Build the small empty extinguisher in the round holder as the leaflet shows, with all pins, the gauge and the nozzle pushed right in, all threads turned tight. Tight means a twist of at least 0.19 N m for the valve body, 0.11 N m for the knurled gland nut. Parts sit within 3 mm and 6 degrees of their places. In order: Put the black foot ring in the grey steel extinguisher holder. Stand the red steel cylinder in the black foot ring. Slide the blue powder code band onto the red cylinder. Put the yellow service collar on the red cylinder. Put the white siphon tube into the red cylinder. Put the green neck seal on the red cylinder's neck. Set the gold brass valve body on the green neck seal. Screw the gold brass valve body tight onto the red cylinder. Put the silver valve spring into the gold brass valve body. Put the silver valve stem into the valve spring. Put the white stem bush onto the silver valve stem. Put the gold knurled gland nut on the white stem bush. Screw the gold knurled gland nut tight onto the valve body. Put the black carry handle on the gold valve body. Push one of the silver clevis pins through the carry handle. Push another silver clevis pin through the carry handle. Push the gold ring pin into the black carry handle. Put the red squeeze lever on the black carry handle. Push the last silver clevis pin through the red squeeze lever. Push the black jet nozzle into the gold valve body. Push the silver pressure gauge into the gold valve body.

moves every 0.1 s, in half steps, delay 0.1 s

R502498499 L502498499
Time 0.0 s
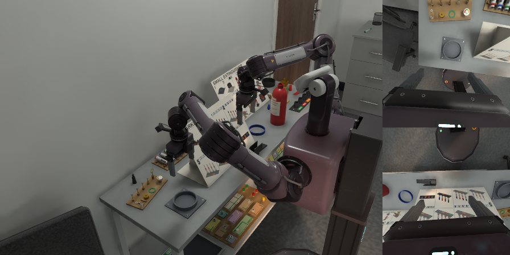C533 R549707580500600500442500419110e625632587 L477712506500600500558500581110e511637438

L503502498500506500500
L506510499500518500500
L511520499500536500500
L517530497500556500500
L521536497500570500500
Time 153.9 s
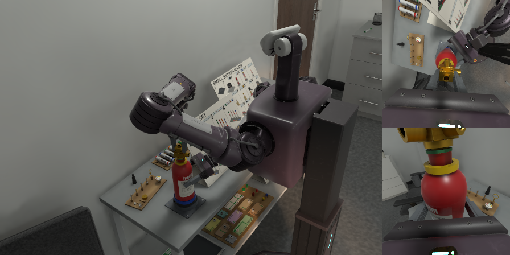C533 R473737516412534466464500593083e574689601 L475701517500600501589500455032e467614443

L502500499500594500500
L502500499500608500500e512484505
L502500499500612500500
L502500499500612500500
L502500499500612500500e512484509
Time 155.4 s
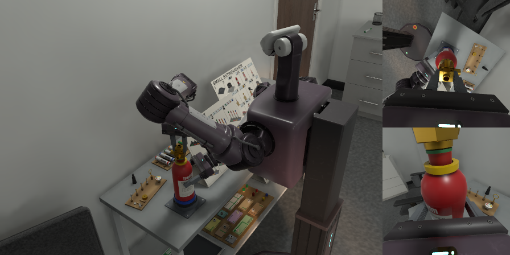C533 R473737516412534466464500593083e574689601 L476701517500600499412500548032e471608445

L501500497498612501500e500498504
L501500497498614501500
L501500497498612501500
L501500497498612501500
L502500499498598501500
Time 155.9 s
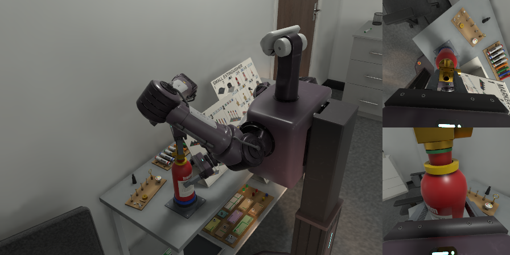C533 R473737516413534466464500593083e574689601 L475701517499600500500500600032e473607445

L502500499499574503500
L502500499499546503500
hold
L499500498500504500500
hold
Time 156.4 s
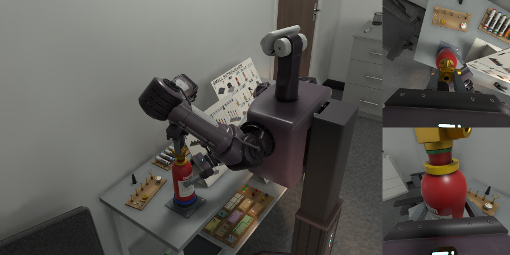C533 R473737516412534466464500593083e574689601 L476701517499600500537500593032e474605445

hold
L502500499499500503518
hold
hold
hold
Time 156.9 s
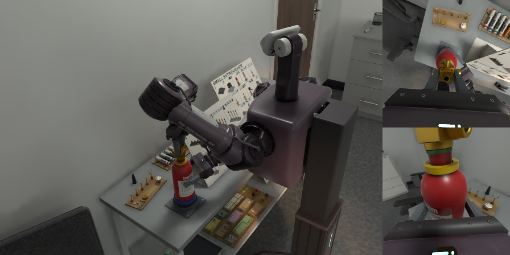C533 R473737516412534466464500593083e574689601 L475701517499600500537500593050e474605445

L502498499500498500500
L503498501500484500500
L503498501500462500500
L502498499500434500500
L502498499500408500500
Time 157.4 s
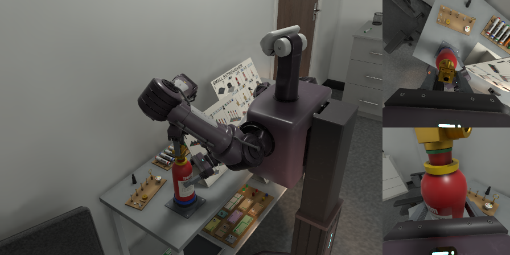C533 R473737516412534466464500593083e574689601 L475701517499600500517501599050e473606445

L503500498500392500500
L502500499501388502500e489512504
L502498499501388502500
L503498501500388500500
L503500501500388500500e487516505
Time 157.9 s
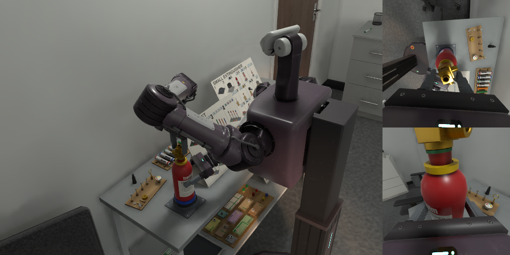C533 R473737516412534466464500593083e574689601 L475701517499600499425500566050e470610445

L502500499500388500500
L502498499500388500500
L502498499501388502500e491512500
L503500498501388502500e502498499
L503498498500388500500e504494500
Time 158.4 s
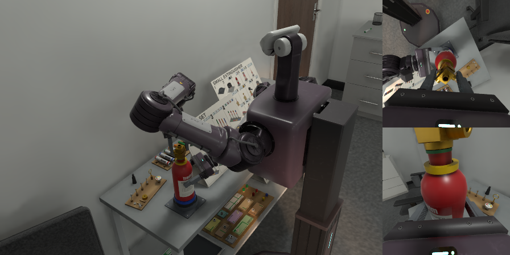C533 R473737516412534466464500593083e574689601 L475701517500600499406500465050e466614445

L502498499500388500500
L502500499500388500500e491512500
L502500499500388500500e502496499
L502498499501388502500e504492500
L503498498501388502500
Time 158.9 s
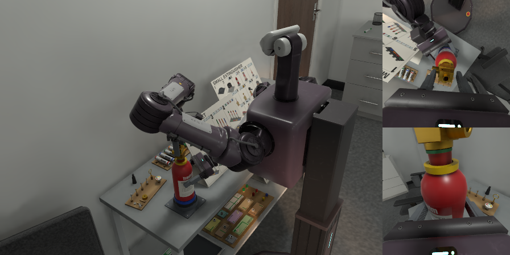C533 R473737516412534466464500593083e574689601 L475701517500600500496500400050e467614444

L503500498500388500500e494510501
L502500499500388500500e505494504
L503498501500388500500
L503498501500402500500e498502504
L502500499500426500500
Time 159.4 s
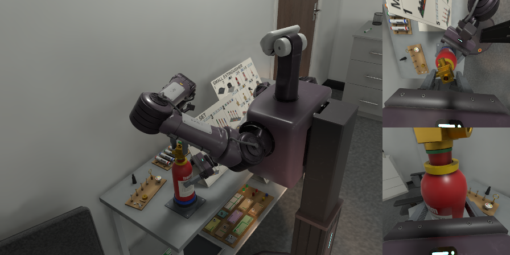C533 R473737516412534466464500593083e574689601 L475701517500600501579500438050e466615444

L502498499500454500500
hold
hold
L502500499500500500460
L502500499500500500460
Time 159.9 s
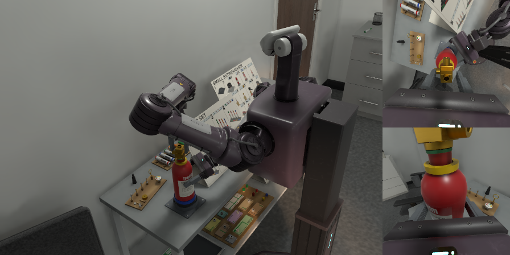C533 R473737516412534466464500593083e574689601 L475701517500600501593500463050e466615444

L502498499500500500460
L504498500500500500460
L504498500500500500467
hold
hold
L502500499501514502500
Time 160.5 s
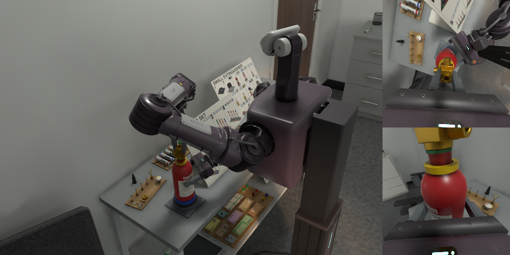C533 R473737516412534466464500593083e574689601 L475701517500600501593500463026e466615444

L502500499501536502500
L502500499500562500500
L500500500500586500500e508488502
L502500499500598500500
L502500499500602500500
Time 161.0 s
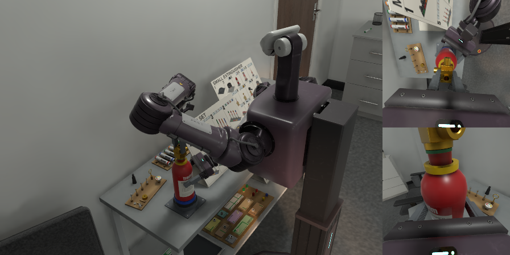C533 R473737516412534466464500593083e574689601 L475701517500600501568500427026e467614444

L502500499500604500500e509486504
L502500499500602500500
L503500498500602500500
L502500499500604500500e511484507
L502500499500604500500
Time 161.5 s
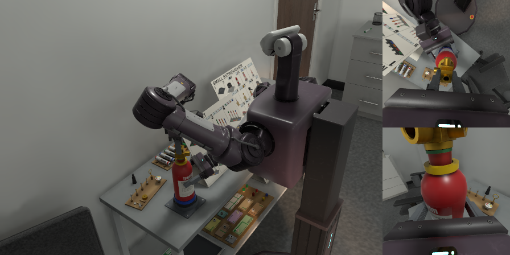C533 R473737516412534466464500593083e574689601 L475701517501600500477500403026e469611444

L503500498500602500500
L503500498500602500500e499500507
L502500499500602500500
L502500499498604501500
L502500499498604501500e496504509
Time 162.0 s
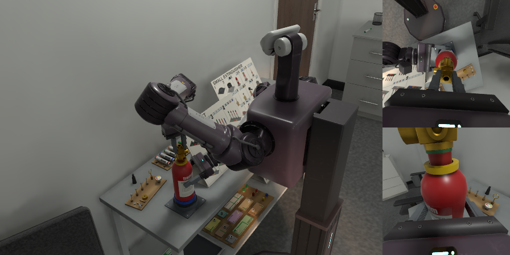C533 R473737516413534466464500593083e574689601 L475701517500600500403500474026e471608445

L502500499498602501500
L501500497498602501500
L501500497498584501500
L501500497498556501500e494506506
L501498497498530501500
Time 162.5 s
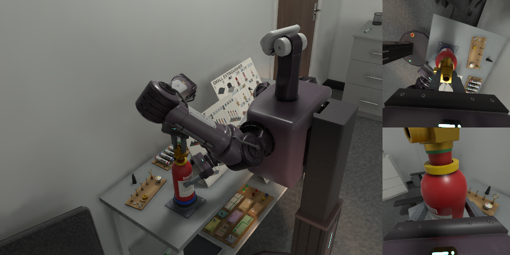C533 R473737516412534466464500593083e574689601 L475701517500600500418500557026e471608445

L501498497498512501500
hold
hold
R503498501502498499527 L502500499498502501524
hold
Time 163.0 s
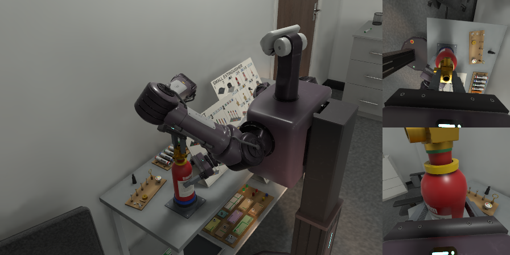C533 R473737516412534467465500594083e574689600 L475701517500600499422500563026e471609445

hold
hold
hold
L503498501500502500500
hold
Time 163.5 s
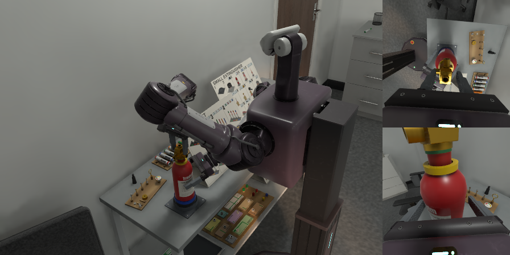C533 R473737516412535466464500593110e574689601 L475702517500600499423501564050e471609446

hold
R503498498 L503496498
R512496500 L503488498
R522492506 L502478499
R536486512 L503464501
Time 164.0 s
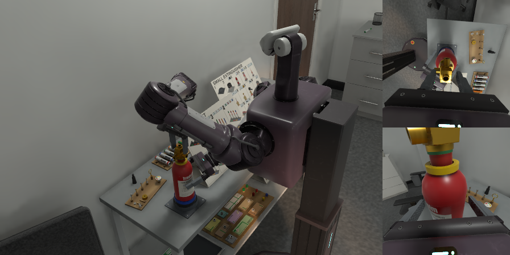C533 R475736517413535466464499593110e576688602 L475699517500600499423501564050e471608445

R548480516e537480521 L504458500
R552478519e541478520 L504464500
R550480515e542480518 L502476499
R536486512 L502488499
R522492506
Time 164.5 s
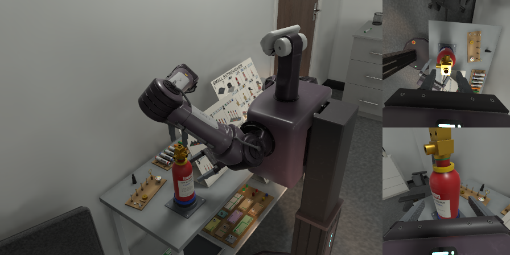C533 R487731521413535466464499593110e587684607 L476691517500600499423501564050e474605443

R510496501
hold
R502498499
hold
L499498498500498500472
L484496493500492500500
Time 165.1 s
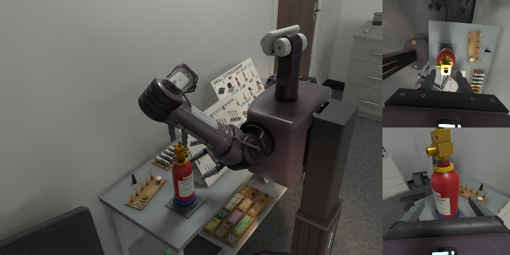C533 R488731522413535466464499593110e588683607 L475692517500600499423501564050e474605443

L466496485501484502500
L442502478501470502500
L422514475500456500500
L416536481500446500500
L420558492501442502500
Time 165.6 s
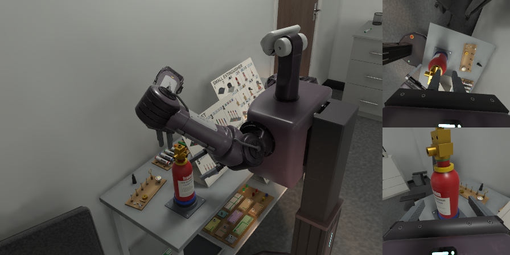C533 R488731522413535466464499593110e588683607 L458695512500600499406501535022e470610440

L432576506501444502500
L443586516501446502500
L449594520501450502500
L454596519501456502500e465562540
L456596520501460502500e463576537
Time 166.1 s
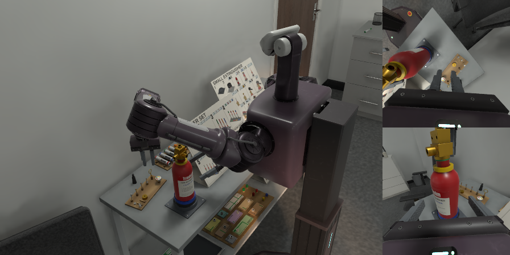C533 R488731522413535466464499593110e588683607 L443717514501600499400500490022e463620446

L455596518501464502500e468580537
L453598515501472502500e475580533
L454596512503482501500e482574533
L452594509e487574535
L453590506501498502500e493566536
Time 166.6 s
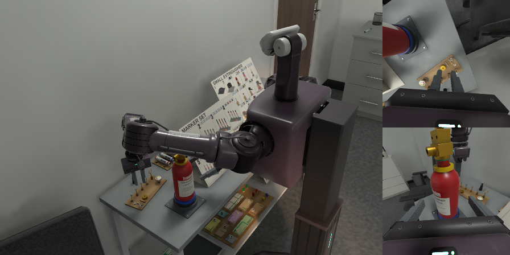C533 R488731522413535466464499593110e588683607 L429743518501600500407501464022e455641454

L461576504
L471556505
L483532503
L496512500
hold
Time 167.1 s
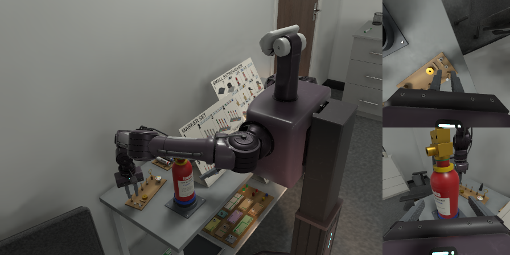C533 R488731522413535466464499593110e588683607 L420760518500600499407500464022e454653462

L503500501
hold
hold
L507498496
L513498490
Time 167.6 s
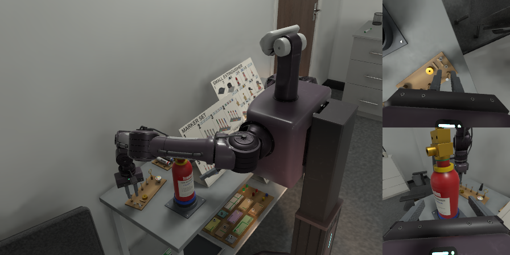C533 R488731522413535466464500593110e588683607 L420760518500600500407500464022e454653462

L522496485
L526498481
L526498481
L522498485
L514498492
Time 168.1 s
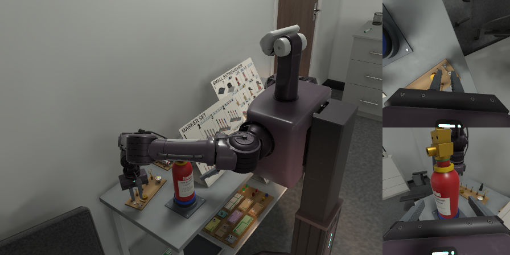C533 R488731522413535466464499593110e588683607 L426760514500600500407500464022e453652456

L507498496
hold
L503498498
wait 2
L502504499
L502512499
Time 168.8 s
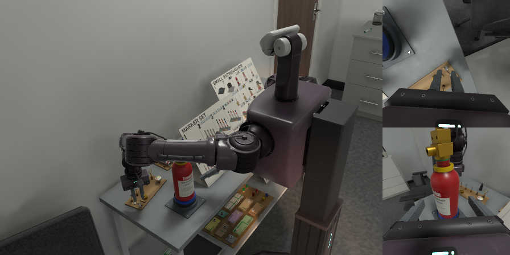C533 R488731522413535466464499593110e588683607 L427760513500600500407500464022e453652455

L502522499
L502528499
L502528499
L502520499
L502512499
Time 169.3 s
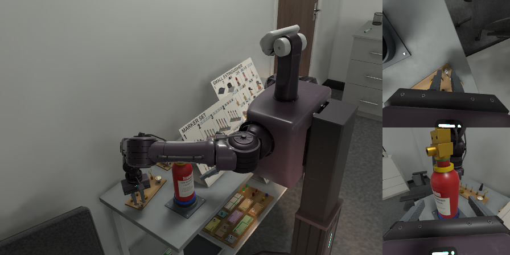C533 R488731522413535466464499593110e588683607 L426767513500600500407500464022e453656457

L502506499
hold
hold
hold
L502498499501500502485
hold
